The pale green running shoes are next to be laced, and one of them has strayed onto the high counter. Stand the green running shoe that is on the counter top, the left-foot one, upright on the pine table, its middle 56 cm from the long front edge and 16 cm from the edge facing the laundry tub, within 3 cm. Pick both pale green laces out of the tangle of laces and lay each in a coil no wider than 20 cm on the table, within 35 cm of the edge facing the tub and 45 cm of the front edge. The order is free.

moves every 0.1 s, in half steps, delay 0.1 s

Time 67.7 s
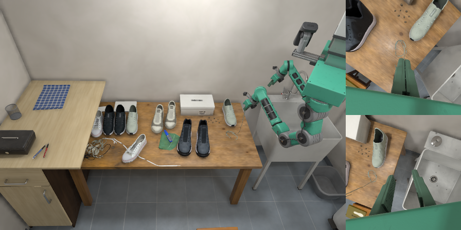C543 R710795670481594528583500556039e776782590 L648822616480594528589506545000e694788514

L423584488497500503500
L425582514
L436580542499500502500
L453580559
L477580574
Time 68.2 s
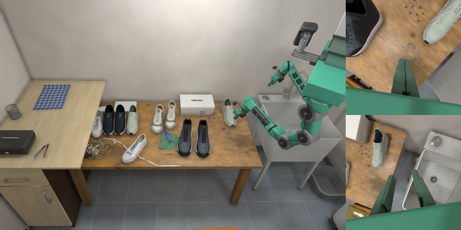C543 R710795670481594529583500556039e776782590 L631842614478594526589508545000e692791516

L503580578500500502500
L532582572
L555580559
L572582534
L579582510
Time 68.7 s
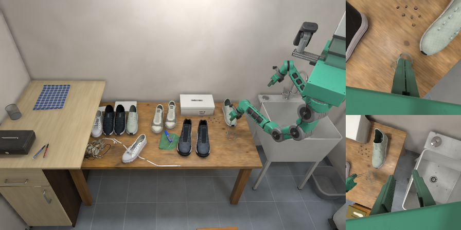C543 R710795670481594529583500556039e776782590 L633863631478594525588509546000e687790530

L575584480
L566584457
L543582438
L522580429
L498572433
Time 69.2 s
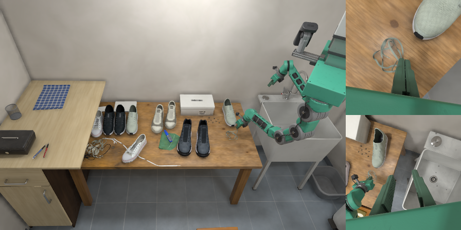C543 R710795670481594528583500556039e776782590 L649883625477594525588509546000e692793524

L484560444
L477544464
L480532476
L487518489
hold
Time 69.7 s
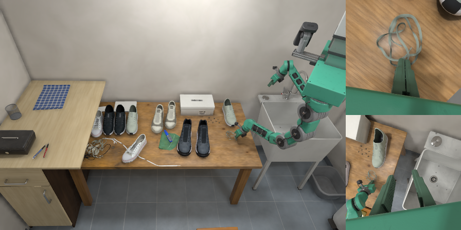C543 R710795670481594528583500556039e776782590 L647897613478594526589509546000e692795518

hold
hold
L500498500500500500514
L500496498500500500519
L498484499
L498468500500500500526
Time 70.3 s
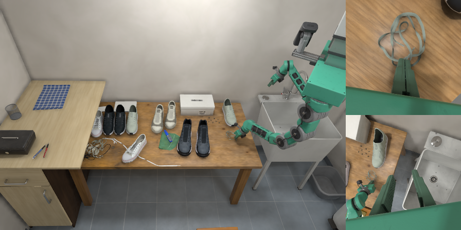C543 R710795670481594529583500556039e776782590 L646898612478594526589509546000e692795518

L500450500
L500442502500500500525
L502450500
L500462500
L500480500
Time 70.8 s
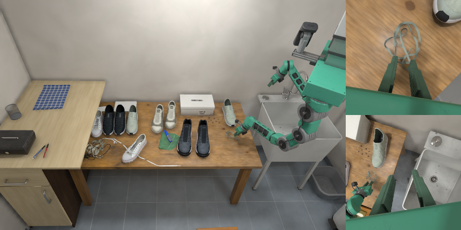C543 R710795670481594528583500556039e776782590 L646887612477594526589509546030e694795514

hold
L500500500
hold
hold
L499472496
L498440490
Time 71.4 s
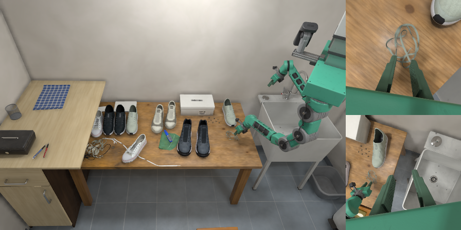C543 R710795670481594529583500556039e776782590 L646884612477594526588509546030e695795513

L496408483500498500500
L491398473500494500496
L485400471502482500500
L477412466501468498492
L473424463503460497500
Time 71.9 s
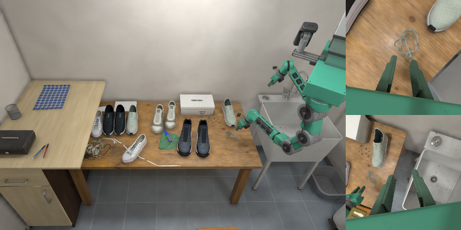C543 R710795670481594528583500556039e776782590 L644863608476594526586508550030e698794506

L468428461503458497488
L467434459503458497500
L466436461503460497496
L472450468501466498500
L477462475500474498500
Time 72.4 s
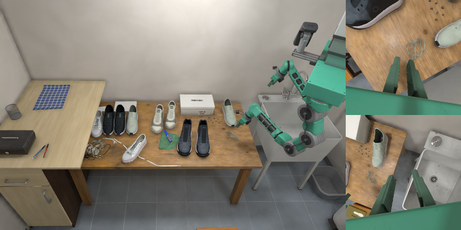C543 R710795670481594528583500556039e776782590 L637846598471594520564504576016e699792502

L488480486500486498500
L497492495
hold
hold
hold
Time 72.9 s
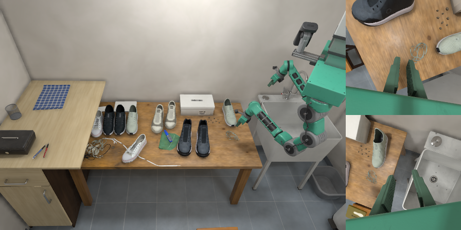C543 R710795670481594529583500556039e776782590 L634841595470594517555503583016e699791502

L500500500 B501501500
B504503500
B508505500
B512508500
B516511501
B521514501
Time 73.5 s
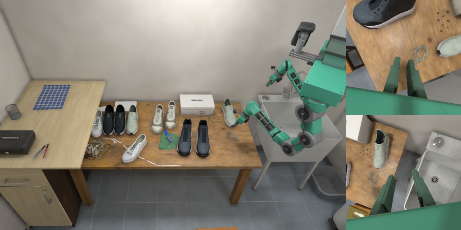C543 R705795670481594529583500556039e772782590 L629841595470594517555503583016e696791502

B525517500
B528519500
B532522501
B535524501
B538526501
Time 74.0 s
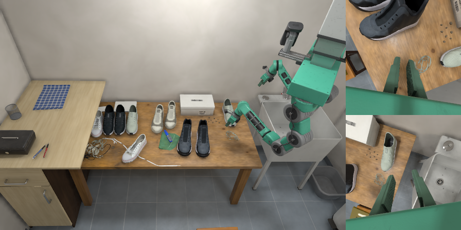C543 R687795670481594528582500557039e755782590 L611841595470594516555503584016e679791502

B542529501
B545531501
B548532501
B551534501
B553536501
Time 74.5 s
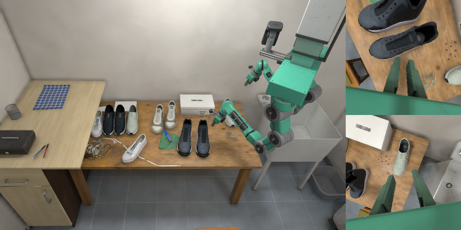C543 R658795670481594528582500557039e727782590 L582841594470594516555503584016e652791502

B555538501
B557539501
B558540501
B559541502
B561541502
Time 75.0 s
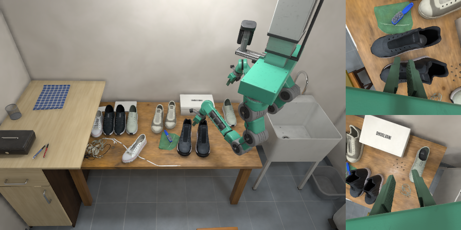C543 R620795670481594528582500557039e691782590 L545841594470594516554503584016e615791502

B561541501
B562542501
B563543501
B563543501
B561542501
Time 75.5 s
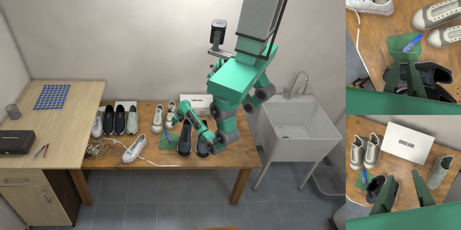C543 R579795670480594528582500558039e650782591 L504841593469594516554503584016e575791502

B561542502
B561542502
B560541501
B558539501
B556538501
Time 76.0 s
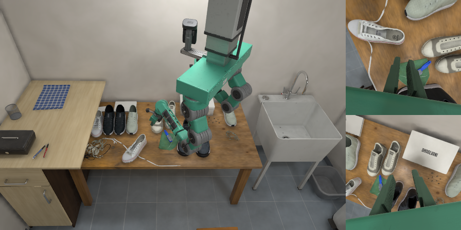C543 R539795669480594528581500558039e610782590 L464841593469594516553503585016e536791502

B554537501
B552536501
B549534501
B546532501
B544530501
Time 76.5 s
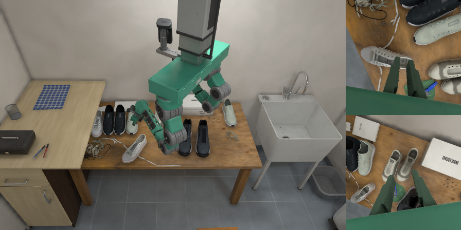C543 R504795669480594528581500558039e575782590 L430841592469594516553503585016e501791501

B541528501
B538526501
B534523501
B530520501
B527518501
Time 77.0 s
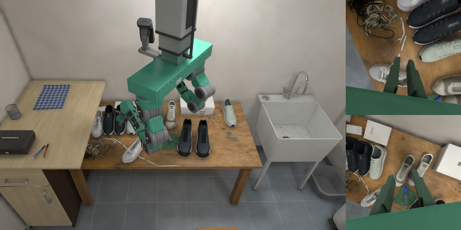C543 R478795668480594528581500559039e549782590 L405841591469594516553503585016e475791500

B523516500
B520513500
B515510500
B511508501
B507505500
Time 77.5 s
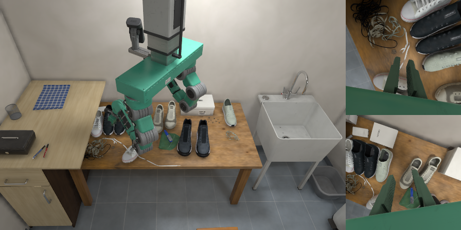C543 R465795668480594528581500559039e534782590 L392841591469594516553503585016e461791500

hold
hold
hold
hold
hold
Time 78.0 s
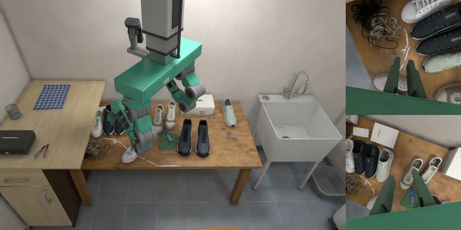C543 R464795668480594528581500559039e532782590 L390841590469594516553503585016e459791500

hold
hold
R500510500e500510500 L500510500e500510500
R500526500e500526500 L500526500e500526500
R500544500e502542500 L500544500e500542500
R500554500e502548498 L500554500e500548500
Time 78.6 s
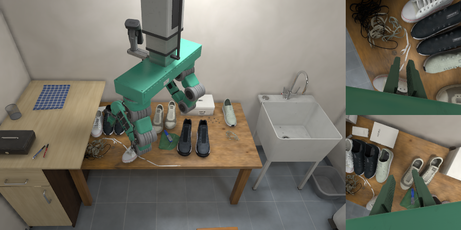C543 R464798668480594528581500559039e532784589 L390844590469594516553503585016e459793500

R500556500e502550498 L500556500e500548500
R500550500e500548500 L500548500e500548500
R500534500e497544503 L500534500e500546500
R500516500 L500516500
hold
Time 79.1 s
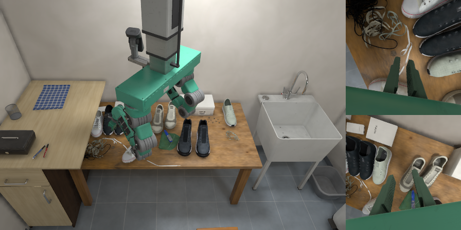C543 R464810668480594528581500559039e533796589 L390855590469594516553503585016e459805500

hold
hold
L500502500
hold
L498504500500496500500
L495510503500486500500
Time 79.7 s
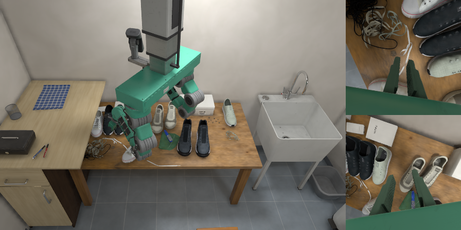C543 R464810668480594528581500559039e532797589 L390856590469594516552503585016e459806500

L491518504500476500500
L487524507502468502500
L485528507500462502500
L485528507500460500500
L483528508500460500500
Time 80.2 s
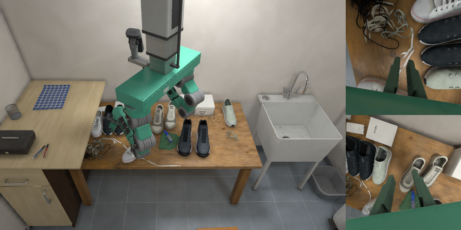C543 R464810668480594528581500559039e532797589 L388861592466594508530503595016e456807504

L483528506502460502500
L485530505502462502500
L484530503500462502500
L480532502500460500500
L478532501500460500500
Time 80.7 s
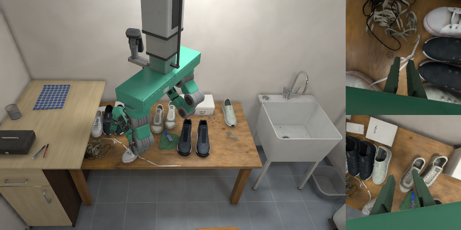C543 R464810668480594528581500559039e532797589 L383868593464593497497502600016e452807511

L473532500502460500500
L471534496502462502500
L468534495500462502500
L470536494500462502500
L469534496500460500500
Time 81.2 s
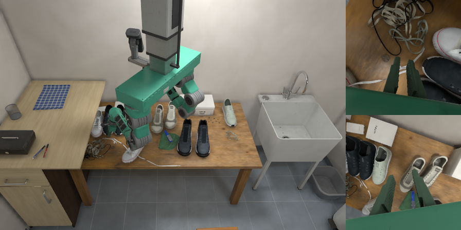C543 R464810668480594528581500559039e532797589 L376877592467593486463501593016e447807520

L469536496502460500500
L469538498502462502500
L469548498502464502500
L471554500500472500500
L474552503
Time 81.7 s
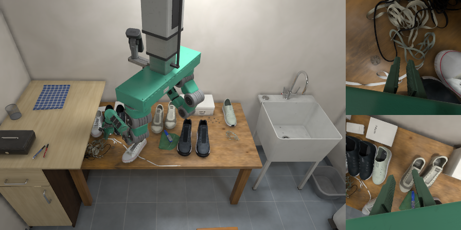C543 R464810668480594528581500559039e532797589 L369887592473593477435500576016e439804530

L482540504
hold
hold
hold
L500500502
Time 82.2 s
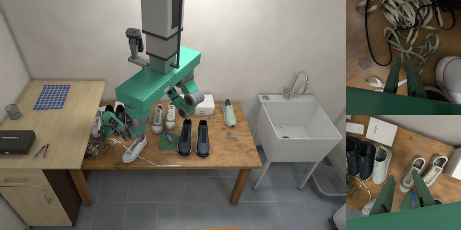C543 R464810668480594528581500559039e532797589 L366894592474593476433501574016e434801536

L500506500500498500500
L500510498500496502500
L500512498502494502500
L500512498502494502500
L500512498
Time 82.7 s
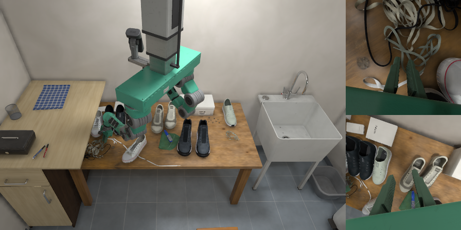C543 R464810668480594528581500559039e532797589 L366896592474593476431499572016e433801536

L500512498500496500500
L500512498
L500512500
L500510500
L502512500
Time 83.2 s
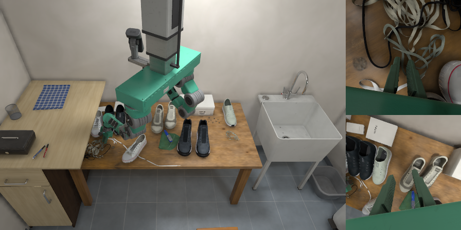C543 R464810668480594528581500559039e532797589 L366899592474593475429499570016e432800537

L500510500
L498510500
L500500500
hold
hold
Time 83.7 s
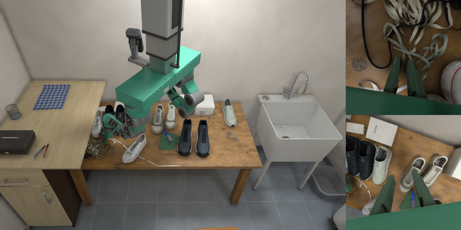C543 R464810668480594528581500559039e532797589 L366900591475593475429500570016e432799538

hold
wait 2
L498504500
L498506500498500500484
hold
L500506500500500500500
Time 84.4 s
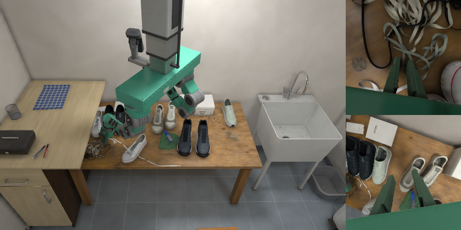C543 R464810668480594528581500559039e532797589 L366900591474593474429500570016e431799538

hold
L500506500
hold
hold
hold
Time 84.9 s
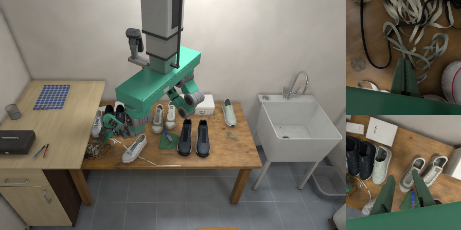C543 R464810668480594528581500559039e532797589 L366900592475593475429500570001e431799539

hold
hold
hold
L500492500
L502480500
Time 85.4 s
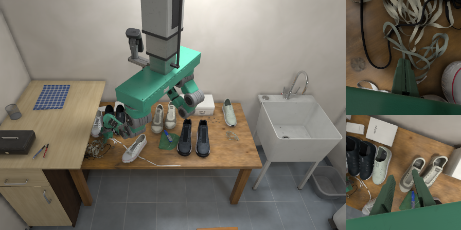C543 R464810668480594528581500559039e532797590 L366900592475593475429500570000e431799539

L510460500
L520444500
L535430501
L547420502
L560412502
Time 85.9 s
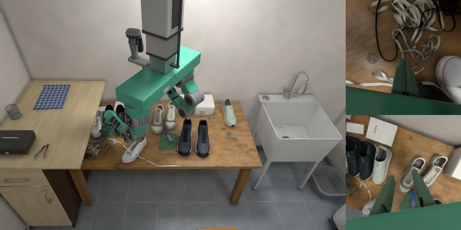C543 R464810668480594528581500559039e532797590 L371888592474593475429499571000e437803533

L566412500
L557426500
L543444501
L523470501
L508488500
